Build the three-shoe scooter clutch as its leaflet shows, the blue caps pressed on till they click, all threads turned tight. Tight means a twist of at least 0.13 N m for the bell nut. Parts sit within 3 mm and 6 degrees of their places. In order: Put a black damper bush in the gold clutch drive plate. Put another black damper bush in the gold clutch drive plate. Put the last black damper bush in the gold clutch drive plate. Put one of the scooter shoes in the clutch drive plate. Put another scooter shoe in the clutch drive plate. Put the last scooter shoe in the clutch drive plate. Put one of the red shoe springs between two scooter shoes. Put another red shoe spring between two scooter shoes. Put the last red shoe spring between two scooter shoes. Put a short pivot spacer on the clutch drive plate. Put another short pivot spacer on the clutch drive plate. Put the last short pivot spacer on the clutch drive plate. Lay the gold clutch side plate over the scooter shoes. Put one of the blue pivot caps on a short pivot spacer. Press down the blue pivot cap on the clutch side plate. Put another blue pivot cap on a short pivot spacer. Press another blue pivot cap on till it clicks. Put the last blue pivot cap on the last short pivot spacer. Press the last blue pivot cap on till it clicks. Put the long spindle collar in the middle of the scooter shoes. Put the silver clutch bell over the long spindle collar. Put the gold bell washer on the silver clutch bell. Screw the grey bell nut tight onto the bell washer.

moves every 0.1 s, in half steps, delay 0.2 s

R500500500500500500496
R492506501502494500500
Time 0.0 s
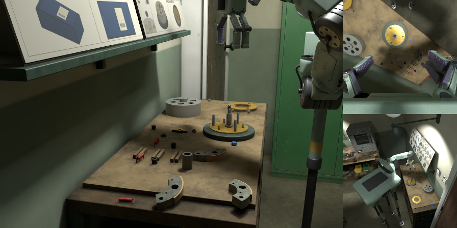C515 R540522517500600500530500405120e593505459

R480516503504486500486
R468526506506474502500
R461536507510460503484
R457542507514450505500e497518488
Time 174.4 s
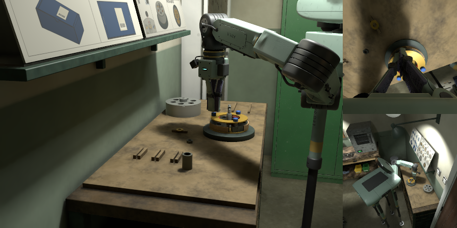C515 R530570530500600500568500573000e575527454

R500516500
R500520500
R500526500
R500530498
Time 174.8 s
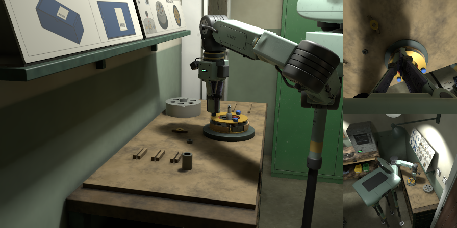C515 R530571530500600500568501573000e575528454

hold
R500528498
R500510500
R500494500500500498515
R502490500
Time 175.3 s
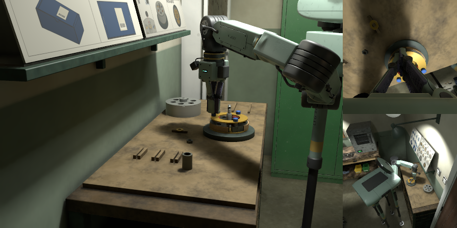C515 R530571530500600500568501573000e575528454

R502490500
hold
hold
hold
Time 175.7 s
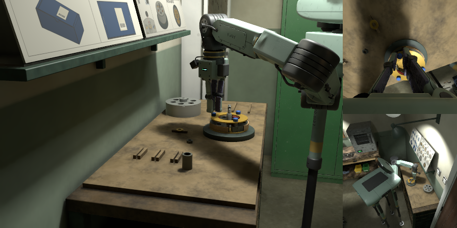C515 R531570530500600500568500573021e575527454

R500502500
R500506500
R500508500
R500510500
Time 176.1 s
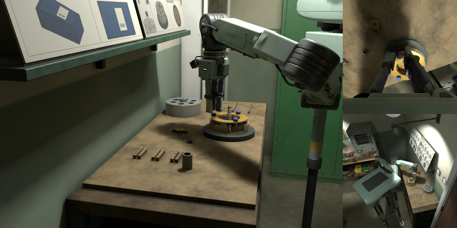C515 R531570530500600500568500573021e575527454

R500510500
R500510500
hold
hold
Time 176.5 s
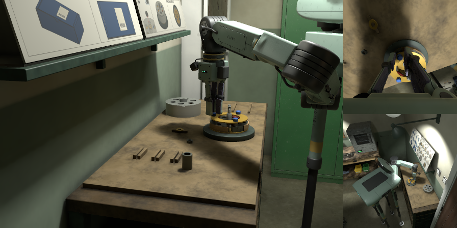C515 R531572530500600500568500573021e575528454

R500500500500500500489
hold
hold
hold
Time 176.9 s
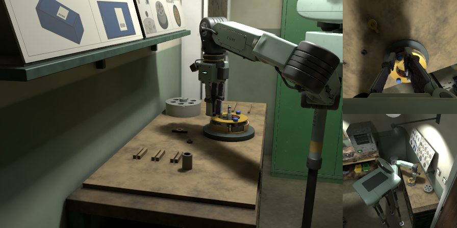C515 R531572530500600500568500573017e575528453

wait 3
R500498500
R500496500
hold
hold
R500496500500500500510
R500496500500500500507
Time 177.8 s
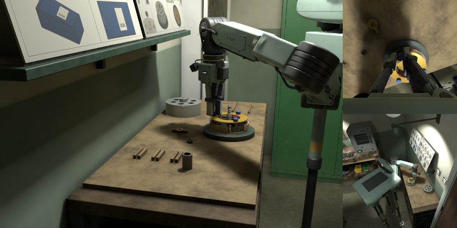C515 R530572530500600500568500573014e575528453

hold
hold
hold
hold
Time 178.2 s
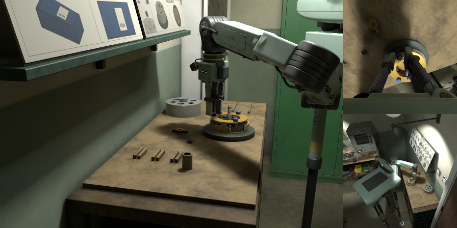C515 R530572530500600500568500573021e575528454

R497488490
R492476475500500500503
R486476447
R478486420500500500505e546512475
R471496400e564498476
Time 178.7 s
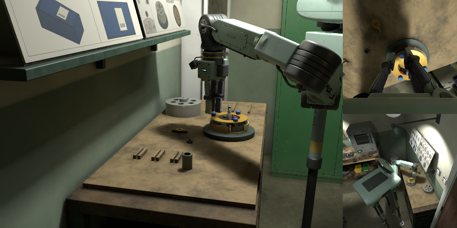C515 R529569527500600500568500573022e578528452

R470502392500500500503e564498478
R468504387e551508482
R466504385498500502503e549494489
R468506387498500502500e541492493
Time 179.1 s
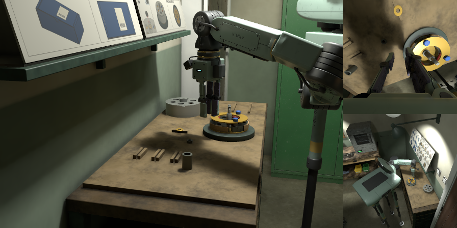C515 R523568505501600500568499573029e590530447

R468504387498500500503
R466504385
R466506387
R469508396
